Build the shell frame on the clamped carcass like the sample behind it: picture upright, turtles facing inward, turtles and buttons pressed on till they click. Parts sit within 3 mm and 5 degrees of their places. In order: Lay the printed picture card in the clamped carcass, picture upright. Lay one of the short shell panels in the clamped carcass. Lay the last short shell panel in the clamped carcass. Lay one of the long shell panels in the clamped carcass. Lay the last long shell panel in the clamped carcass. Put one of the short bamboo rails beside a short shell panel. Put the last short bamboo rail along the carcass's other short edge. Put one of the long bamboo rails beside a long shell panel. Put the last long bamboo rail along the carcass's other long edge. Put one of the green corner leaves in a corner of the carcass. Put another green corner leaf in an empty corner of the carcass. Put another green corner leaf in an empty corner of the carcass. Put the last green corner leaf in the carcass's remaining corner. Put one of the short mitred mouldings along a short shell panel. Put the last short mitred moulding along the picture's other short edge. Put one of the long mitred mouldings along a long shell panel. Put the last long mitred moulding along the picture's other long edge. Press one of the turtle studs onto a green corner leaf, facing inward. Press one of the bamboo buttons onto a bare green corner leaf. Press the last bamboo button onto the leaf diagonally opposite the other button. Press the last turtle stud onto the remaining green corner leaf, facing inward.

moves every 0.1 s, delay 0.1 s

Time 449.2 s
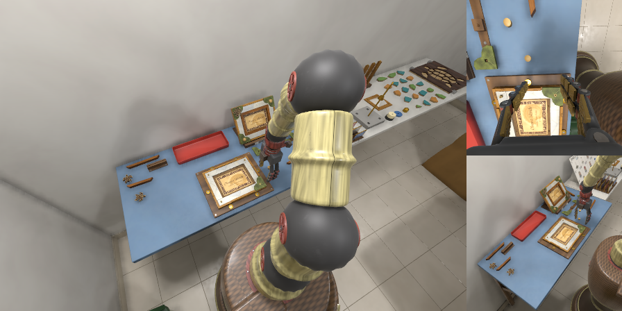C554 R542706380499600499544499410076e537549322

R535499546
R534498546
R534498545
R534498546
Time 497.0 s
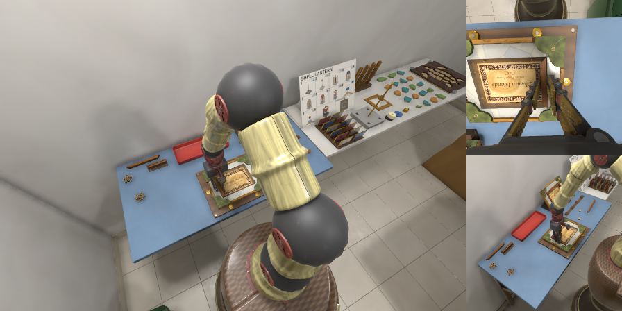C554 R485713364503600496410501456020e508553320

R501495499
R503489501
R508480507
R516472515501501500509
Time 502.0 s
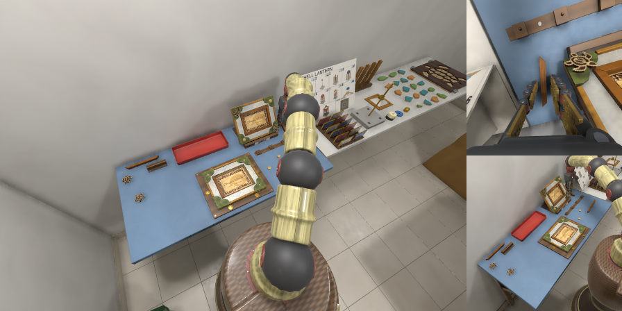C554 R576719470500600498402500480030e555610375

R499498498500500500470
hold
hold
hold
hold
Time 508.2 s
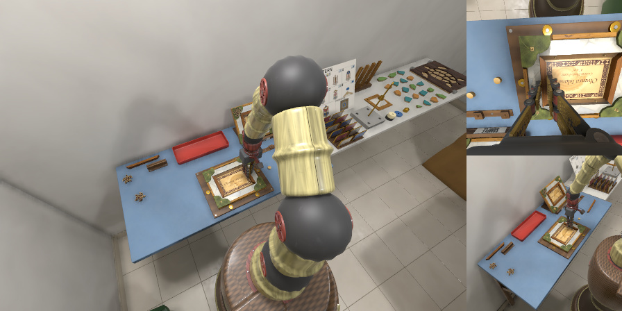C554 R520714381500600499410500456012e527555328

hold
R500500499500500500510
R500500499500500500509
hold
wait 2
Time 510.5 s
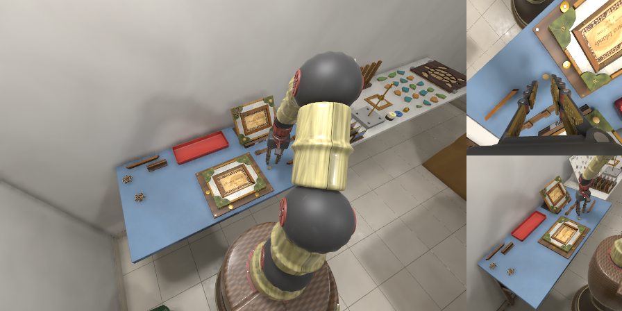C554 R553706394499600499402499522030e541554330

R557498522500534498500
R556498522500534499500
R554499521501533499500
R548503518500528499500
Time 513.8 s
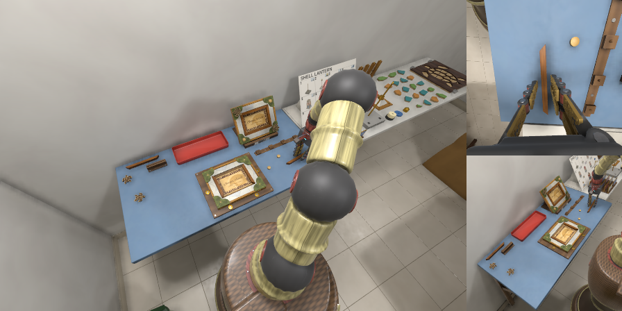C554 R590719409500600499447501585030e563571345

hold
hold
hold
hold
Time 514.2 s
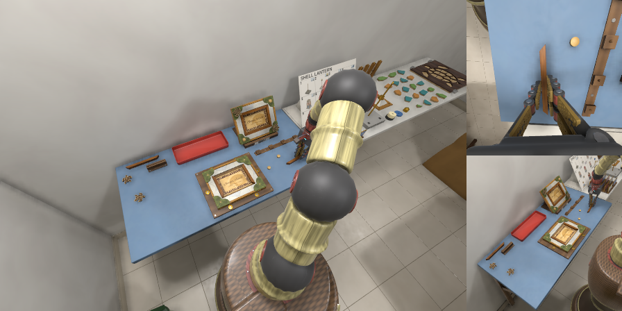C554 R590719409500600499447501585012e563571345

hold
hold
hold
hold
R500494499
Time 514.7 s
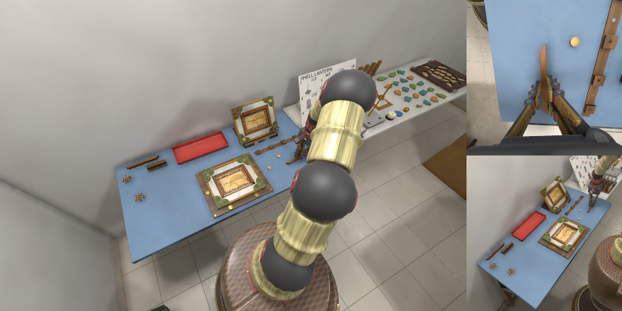C554 R590719409500600499447501585012e563571345

R498488499
R491480497
R481476493
R466473490500501500500
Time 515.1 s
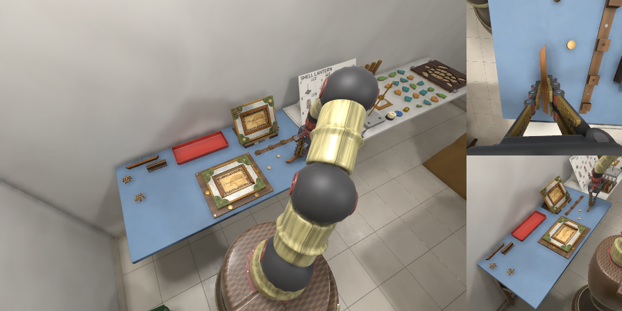C554 R588714409500600499447501585012e562569343

R454473487
R446478485500502500500
R443484484
R443492484499502501500
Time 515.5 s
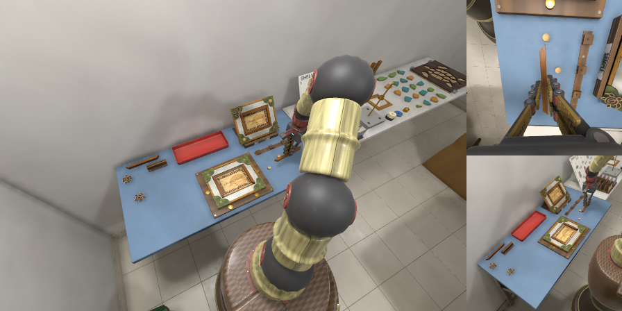C554 R569704404501600500449501586012e552559336

R443497485499502501500
R443500485500502501500
R442499484500502501500
R442498483500502501500
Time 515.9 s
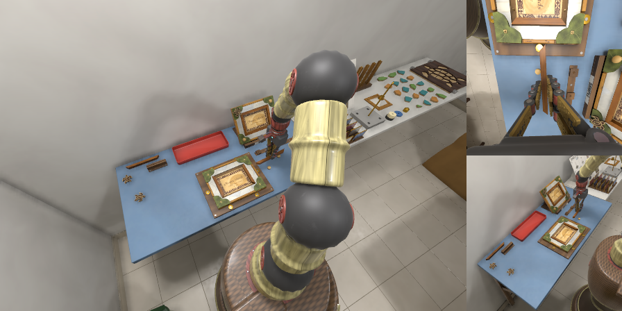C554 R546703398501600499451501587012e540554331

R442498484500502501500
R442499484
R443499485500502501500
R443499484
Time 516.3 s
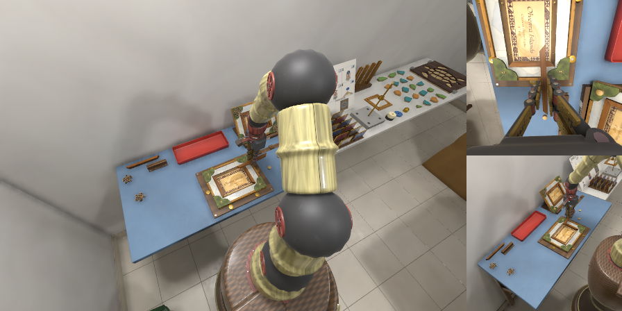C554 R523703392501600499453501588012e530552328

R444499485500502501500
R451501487
R460505490500501501500
R475508494
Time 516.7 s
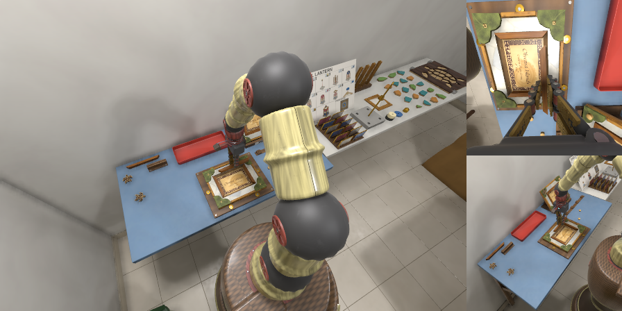C554 R502704387502600500455501590012e520552325

R487509497
R496507498
R500505499
hold
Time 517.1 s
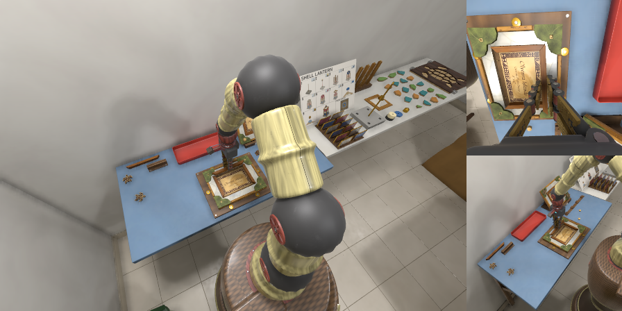C554 R496707386501600499456501590012e516554326

hold
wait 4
R502499500
hold
hold
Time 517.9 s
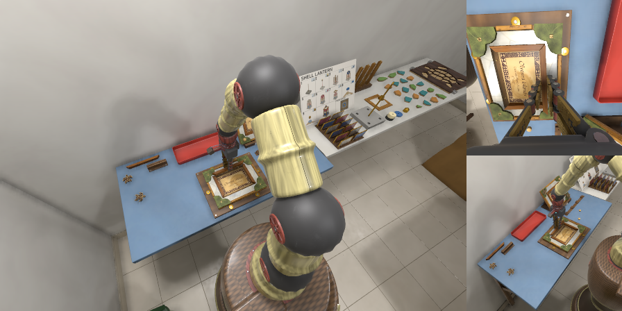C554 R496708386501600500456501590012e516554327

hold
R499501499
R498503498
R499504498
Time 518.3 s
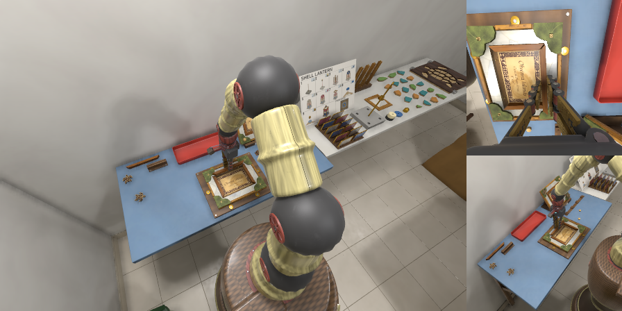C554 R496709386501600499456501590012e516554327

R500503498
R501502497
R502502497
R502502498
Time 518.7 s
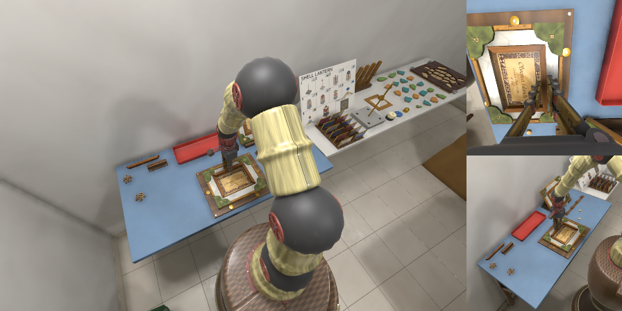C554 R496711385501600499456501590012e515555328

R501502499
R500502500
R500502500
R500502499
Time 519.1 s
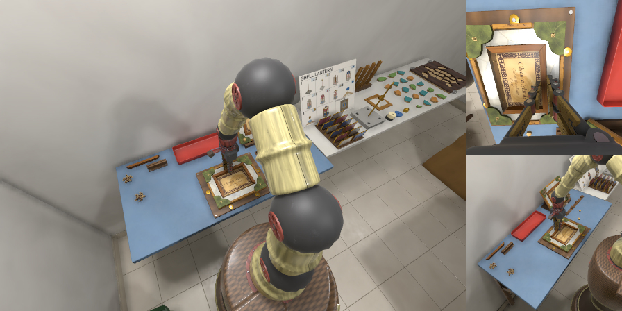C554 R496712385501600499456501590012e515556329

R500502499
R501502499
R501501499
R501500499
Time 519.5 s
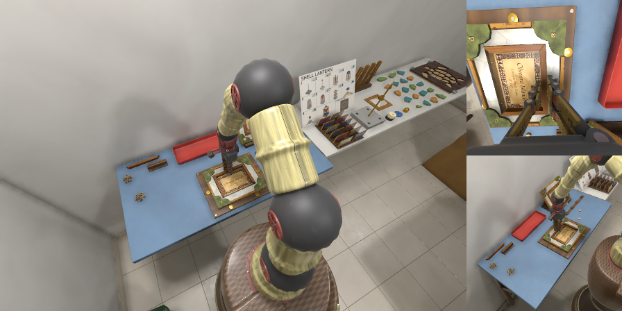C554 R496714385501600499456501590012e515557330

R501499499500501500500
hold
hold
R500499499500500500510
R500499499500500500509
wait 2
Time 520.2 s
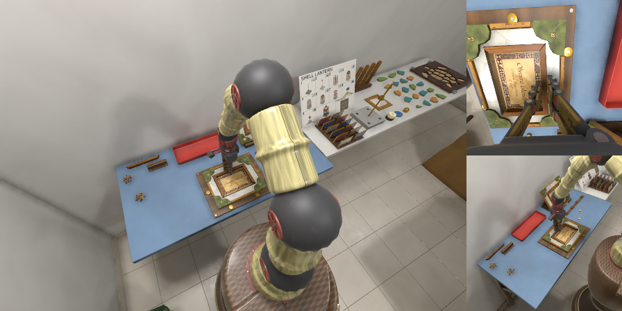C554 R496714385500600499457501590012e515557330

hold
hold
hold
hold
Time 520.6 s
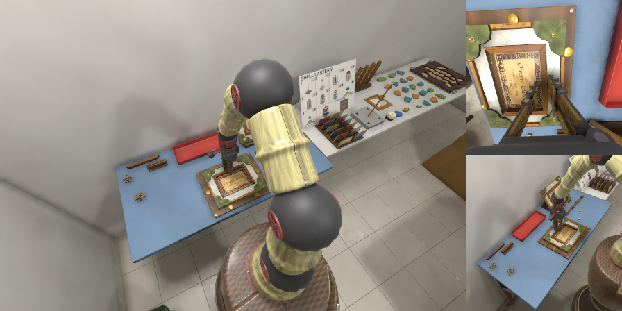C554 R496714385500600499457501590020e515557330

hold
hold
R501496499
R499491500
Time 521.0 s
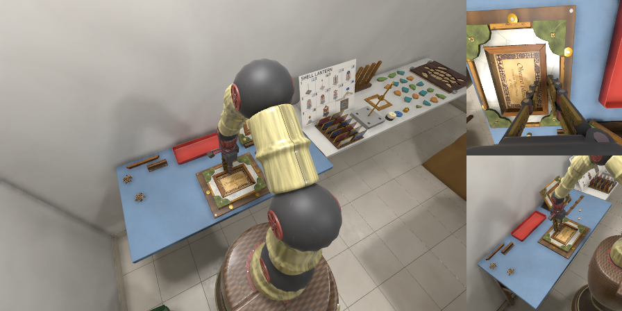C554 R496714385500600499457501590020e515557330

R491484501
R481481501501500500509
R466483503
R453487505
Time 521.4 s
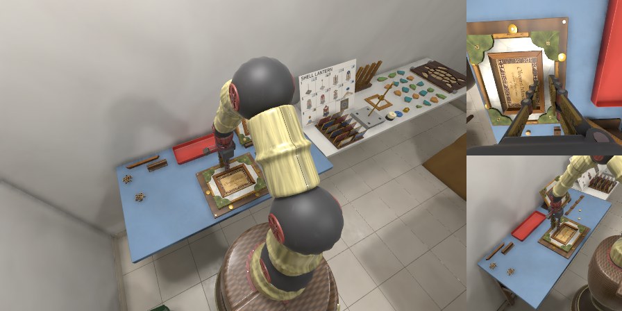C554 R491708386501600500457500590021e514555327

R444492507
R441496507501500501500
R441499506
R441498506501499502500
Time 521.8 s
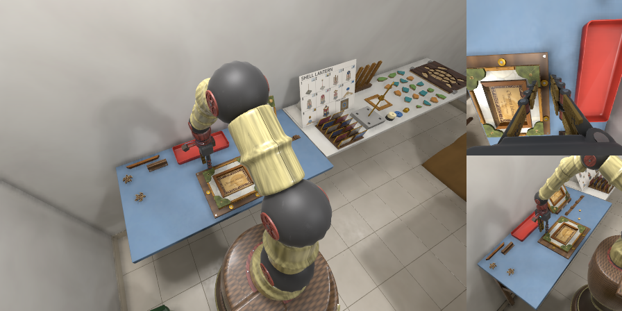C554 R468706389501600501457500590030e504557327

R441498506501499502500
R441498507501500502500
R441498507
R441498507501500502500
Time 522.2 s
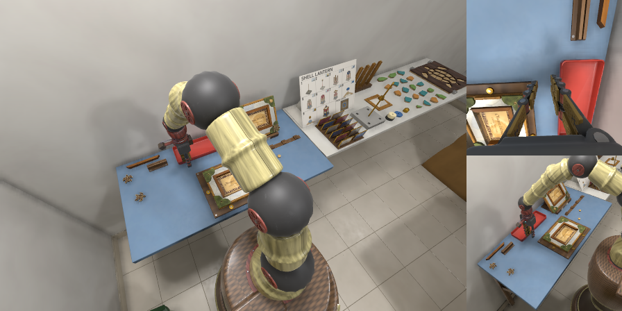C554 R443705392500600502456498590030e491563330

R442498507
R442498507502500501500
R442497507
R442498506501500502500
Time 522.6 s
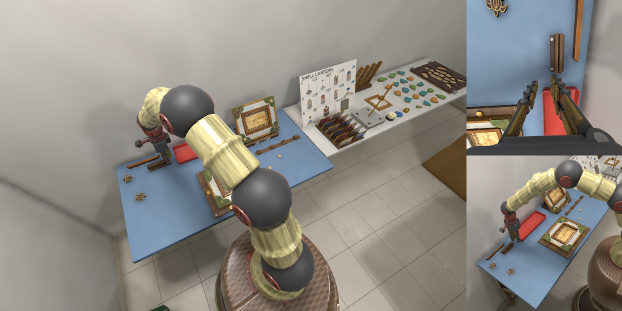C554 R418705395500600503456497590030e479571332

R442498507501500502500
R444499507
R451502506
R462506504501500502500
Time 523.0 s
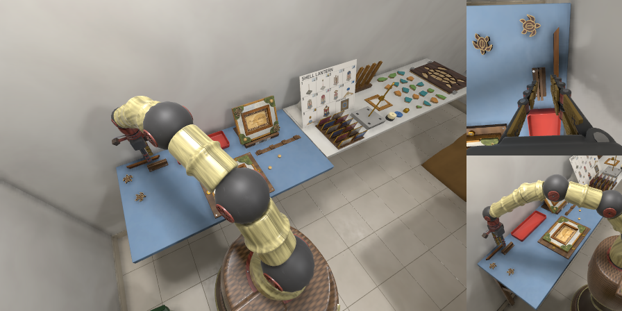C554 R394706398500600504456496590030e466583334

R476510502
R489511501
R498510500
R501506500
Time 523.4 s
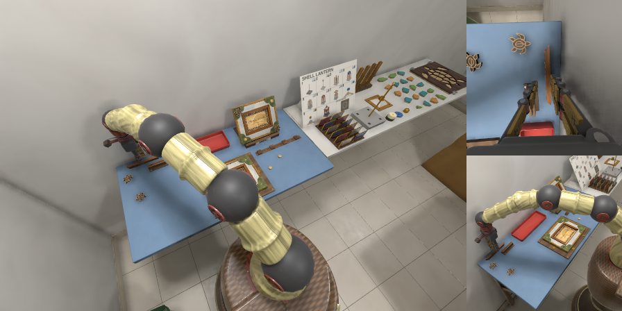C554 R385711399499600505456495590030e460593335

R502502500
hold
hold
hold
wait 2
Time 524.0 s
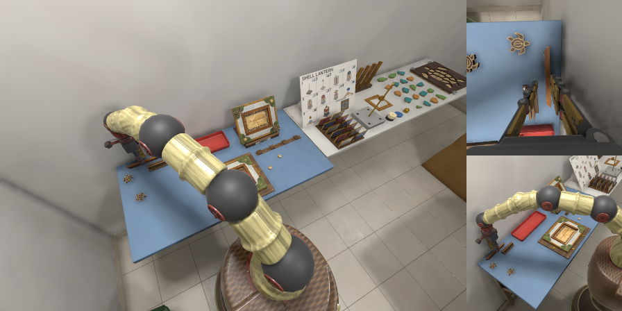C554 R385712399498600505456495590030e459594335

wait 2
R499502504501499500500
R497506508
R497511506
R499511503
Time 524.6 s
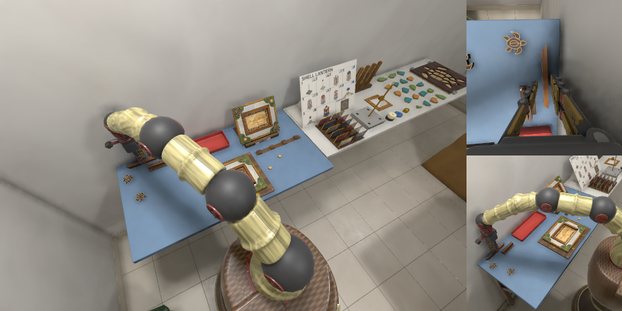C554 R384714402498600506456494589030e458597336

R501509500
R501505500
hold
hold
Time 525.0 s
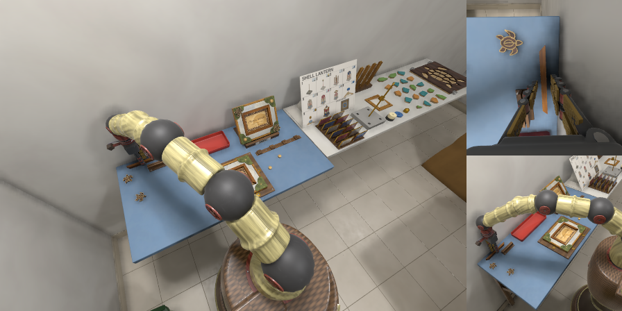C554 R383719402498600506456494589030e457600337

hold
R502498499500500500470
hold
hold
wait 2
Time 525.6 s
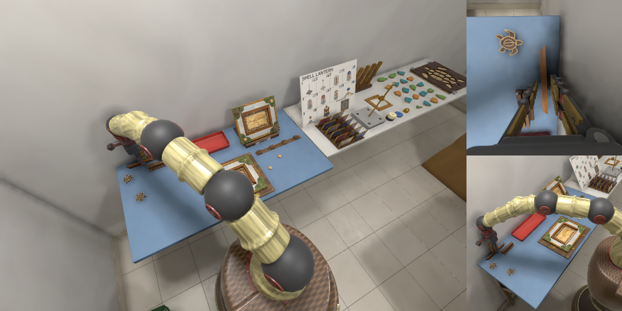C554 R383719402498600506456494589027e457601337

hold
hold
hold
hold
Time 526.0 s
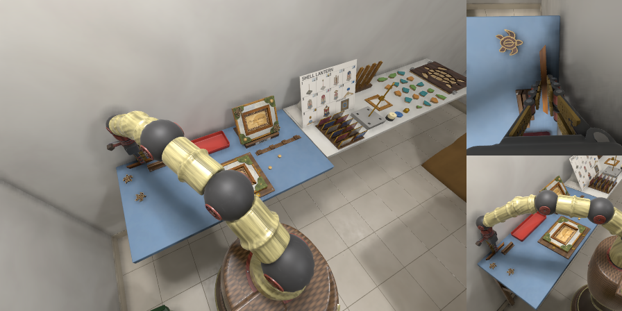C554 R383719402498600506456494589012e457601337

hold
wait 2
R502493500
R503488499500499500500
R510480497500494500500
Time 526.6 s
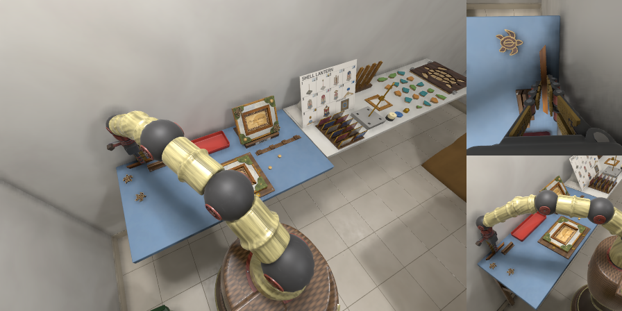C554 R384718402498600506456494589012e457600337

R521475493500486499500
R537471488500475499500
R551473483499466498500
R559478480498461497500
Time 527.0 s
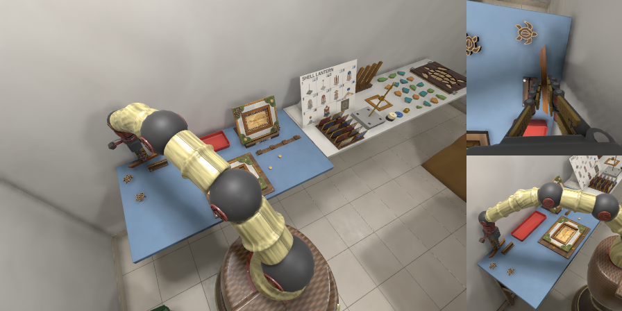C554 R392710399498600506439494579012e464588334

R561484479498458496500
R562492480498457496500
R562497480499456497500
R562500480498456497500
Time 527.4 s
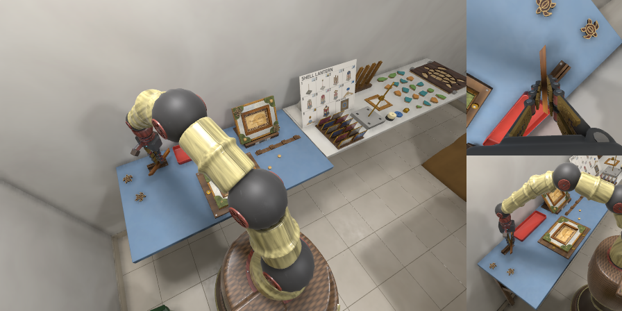C554 R415703391498600503405497532012e477570329

R562499479498457497500
R562499479498457498500
R563499479498457498500
R563499479498456498500
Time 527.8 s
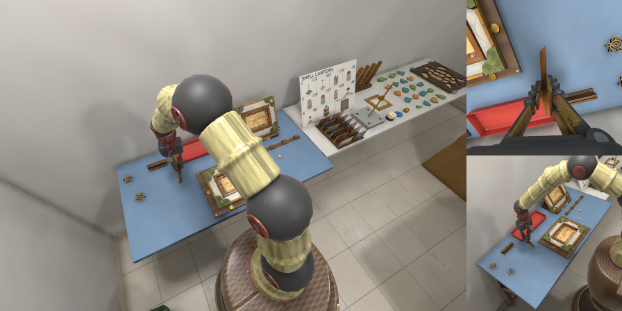C554 R440703382499600501405499470012e490560324

R562499480498456499500
R562499479498456499500
R563499480498457499500
R563499479498457499500
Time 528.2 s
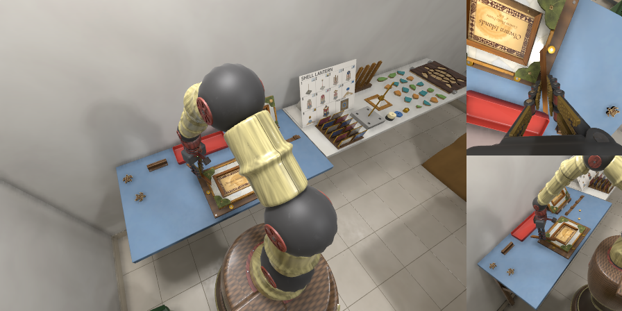C554 R465703374500600498440498420012e503553319

R562499480497457499500
R562499480497457500500
R560499481497458500500
R553501483498463500500
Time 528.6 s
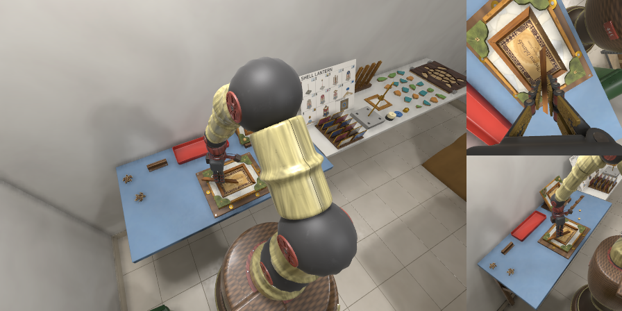C554 R490703365501600495498495400012e515548314

R543505486498470500500
R528508491499480499500
R515509496500490499500
R506507498500496499500
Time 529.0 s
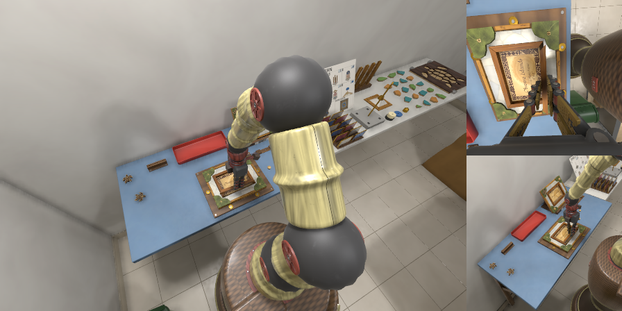C554 R507705360502600493540493409012e521546313

R502505499
hold
hold
R501498499
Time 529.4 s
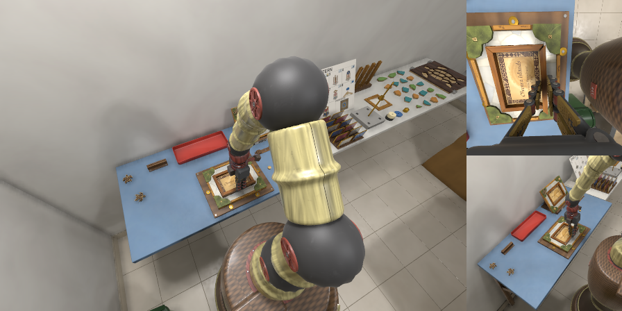C554 R509708359503600493544492410012e522548314

hold
hold
hold
R500499500
R499499499
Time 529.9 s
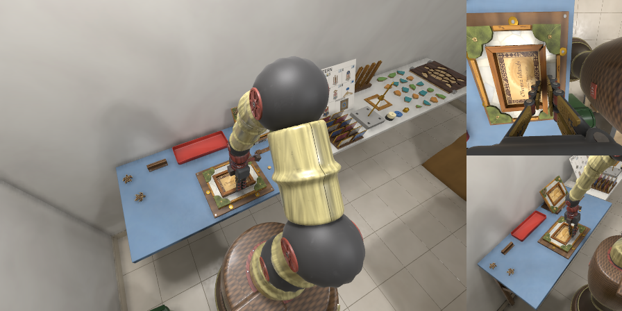C554 R509708359503600493544493410012e522548314

hold
R500499499
hold
hold
R502501500
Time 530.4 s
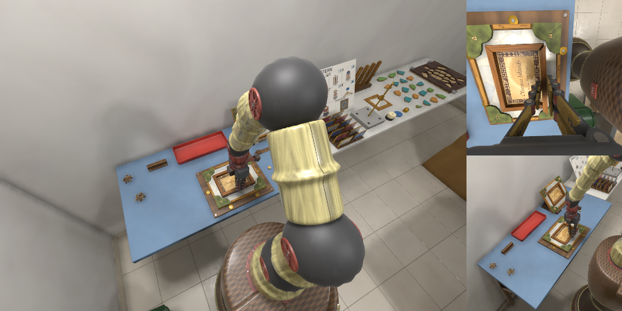C554 R508708359503600493544493410012e521548314

R503504500
R503505501
R501503501
R500502501
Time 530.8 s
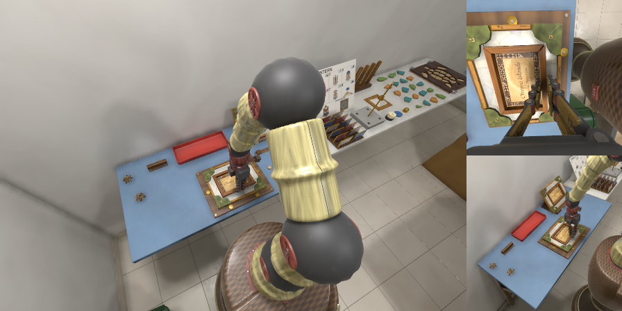C554 R509710360503600493544493410012e521549316

R500502501
R500502501
R500502500
R501502499
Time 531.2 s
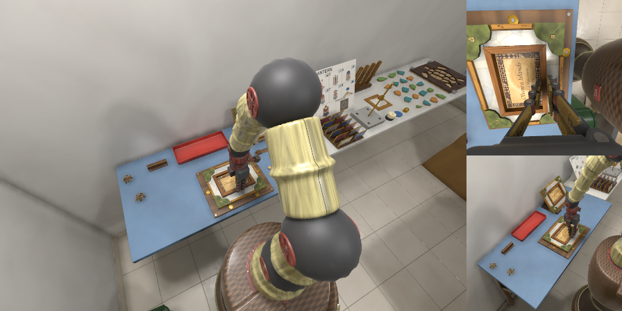C554 R509711360503600493544493410012e521550317

R501502498
R501502498
R501502499
R501502499
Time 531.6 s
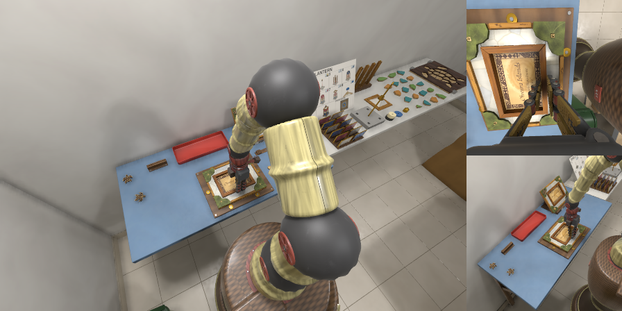C554 R509713360503600493544493410012e520551318

R501502499
hold
hold
hold
R500499499500500500510
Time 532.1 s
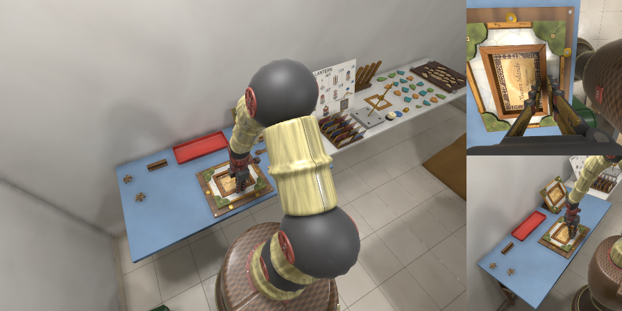C554 R509714360503600493544493410012e520551319

R500499499500500500509
hold
hold
hold
R501499499
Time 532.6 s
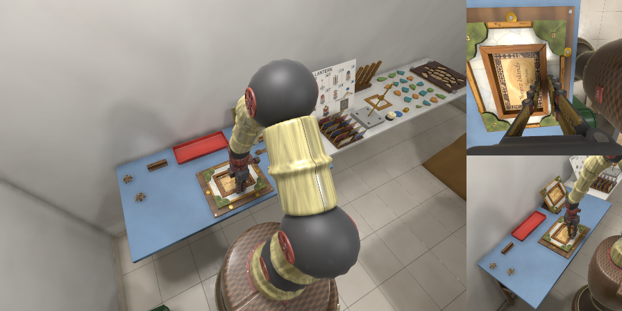C554 R509714360503600493544493410021e520551319

hold
hold
R501495499
R500490499
R492484501
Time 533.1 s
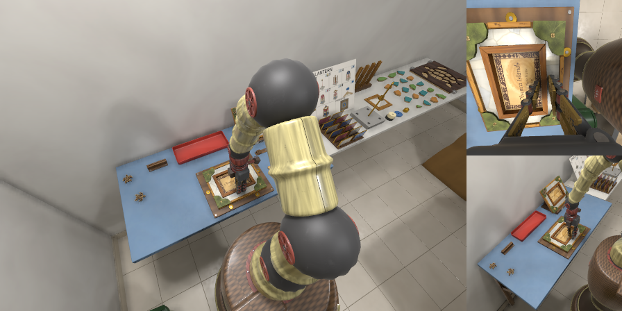C554 R509713360503600493544493410021e520551318

R480481502500500500540
R464482504500500500540
R451487506501500500540
R443493507501499501540
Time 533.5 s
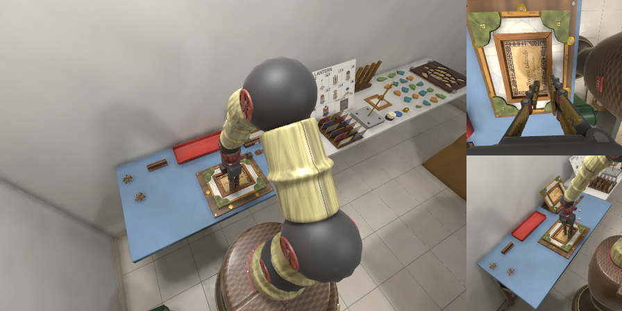C554 R498706361503600494543493410021e518548315

R440496507501499501540
R439499507
R439499507
R439499507501500502500
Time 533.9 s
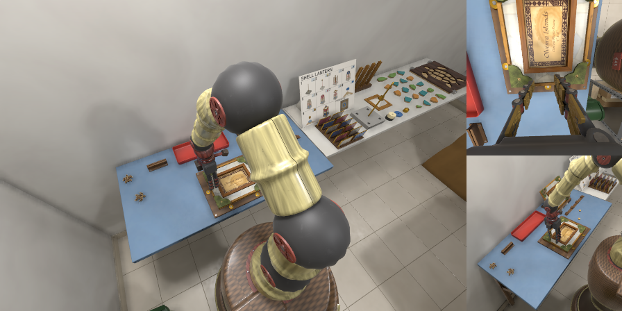C554 R474705365504600495544494411050e507551316

R439499507
R440499507
R439498508501500502500
R440499507
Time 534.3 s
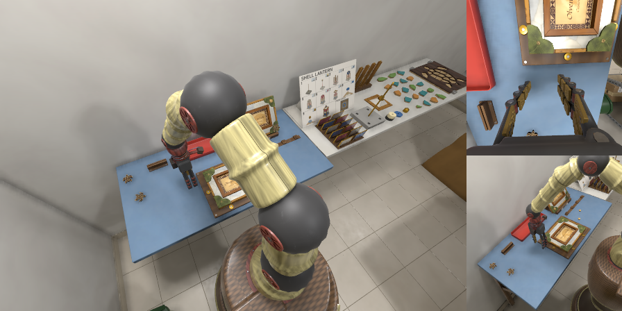C554 R448705368504600496544495411063e494556319

R439498507
R440499507
R439498508501499502500
R440499508
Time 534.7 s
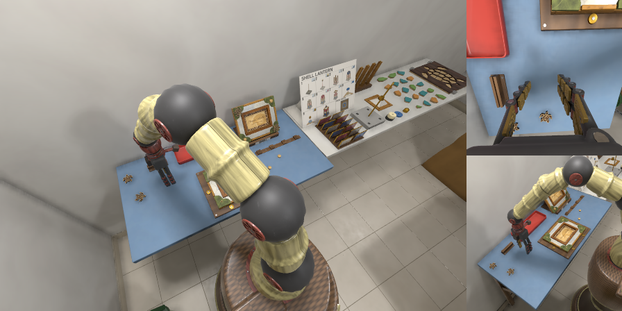C554 R423705371503600497544495411063e481563321

R440498507501500502500
R441499507501500502500
R440499508
R441499508
